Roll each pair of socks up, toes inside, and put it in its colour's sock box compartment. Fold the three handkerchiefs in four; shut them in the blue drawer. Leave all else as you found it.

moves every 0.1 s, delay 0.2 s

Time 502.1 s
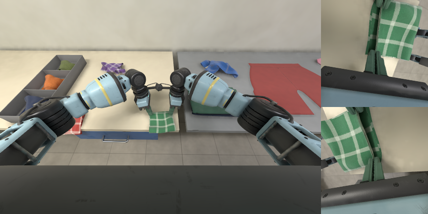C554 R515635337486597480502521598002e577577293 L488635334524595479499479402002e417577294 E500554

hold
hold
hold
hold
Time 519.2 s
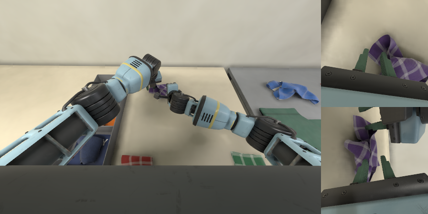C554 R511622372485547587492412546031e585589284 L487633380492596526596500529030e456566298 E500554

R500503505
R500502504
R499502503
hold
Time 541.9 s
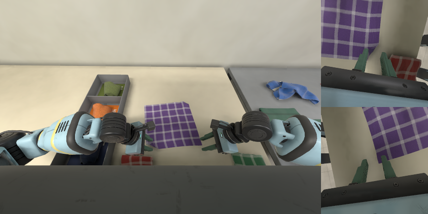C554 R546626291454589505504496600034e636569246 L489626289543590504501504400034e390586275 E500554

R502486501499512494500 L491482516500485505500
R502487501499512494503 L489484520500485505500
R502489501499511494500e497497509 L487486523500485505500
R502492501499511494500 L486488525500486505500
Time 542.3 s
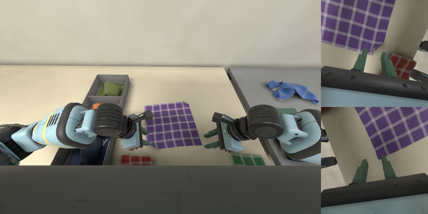C554 R547619291463592510520498598034e635568249 L486618295536593512520505402034e391583279 E500554

R501496500499509496500 L488492523500488504500
R501499500499507497500 L491496518500491503500
R500499500500504498500 L495498510
R500500500
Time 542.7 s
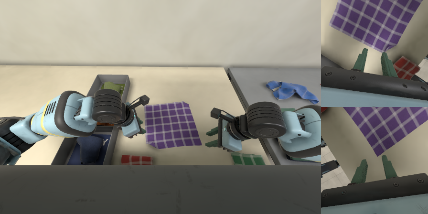C554 R548616291471595514534497594037e634568252 L480614305527595518538507408034e392580281 E500554

L500500500
hold
R500500500 L501500500500499500500
R496500500499503499500 L503500505499496500500
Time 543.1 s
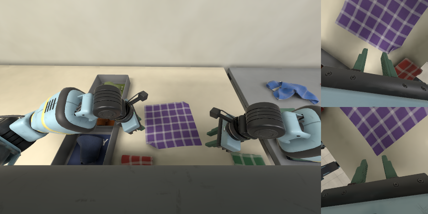C554 R548616292472595515536496593037e634568252 L480613307526595519540507409034e392579281 E500554

R492500500498506499500 L507500511499493500500
R488501501497510498500 L511500517499488500500
R486501501497513497500 L514501521498485501500
R484501501497514497500 L515502523498484501500
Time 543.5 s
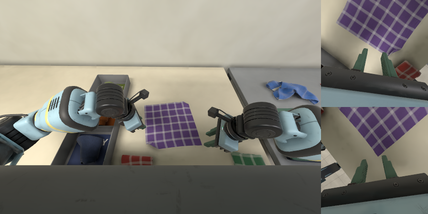C554 R547616292474595514540497591037e632570254 L481613309524595519545507411034e394580283 E500554

R484502501497514497500 L515502523498483501500
R484502501496514496500 L514502522498483501500
R484502501496514496500 L514502522498483501500
R485503501497514497500 L514503522498483501500
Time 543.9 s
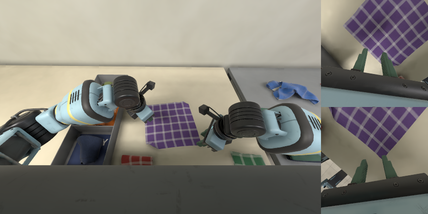C554 R539617292482597514560500580037e621577266 L488614319517596521567505426034e408581289 E500554

R485503501497514497500 L514503521498483501500e525497511
R485503502496515497500 L515503520498483500500
R485504502496515497500 L514504520498483500500
R485505502497514498500e480505512 L514505520498483500500
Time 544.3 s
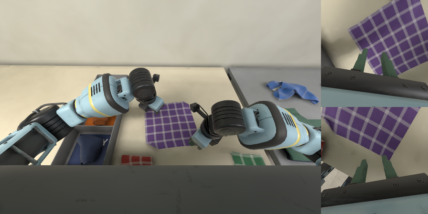C554 R533617292489599512575500566037e611582273 L495615328510597522584504445034e419580293 E500554

R486507502497514499500e483500512 L513507519499484500500
R486508502496515499500e485497513 L513510518499484499500
R486510501496515498500e484496513 L513513518499483499500
R486511502497515498500e484496512 L513515519499483499500
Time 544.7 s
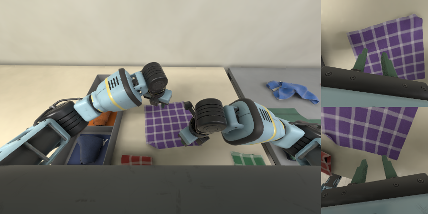C554 R526620293494599508588501547037e603583279 L501618336505598521595502467034e430580295 E500554

R486513503496515499500e484502508 L514517518499483499500
R486514503496515499500e484508504 L513518517499483499500
R487514502497514499500 L512517516499484499500
R489512502497511499500 L509515512499487499500
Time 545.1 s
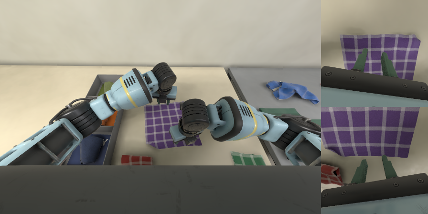C554 R520625295498600503597501526037e596584282 L507625344501598519600501493034e442580295 E500554

R493508502498508499500 L507512509500491499500
R496504501499505500500 L504506505500495500500
hold
hold
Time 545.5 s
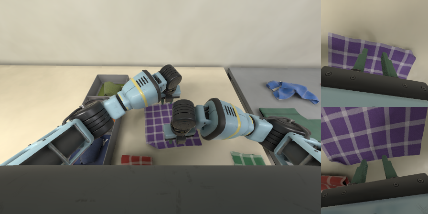C554 R516630296500600500599500511037e592587283 L511631349498598517599500510034e449580294 E500554

hold
R500502500 L500502500
R500504500 L500505500
R500507500 L500507500
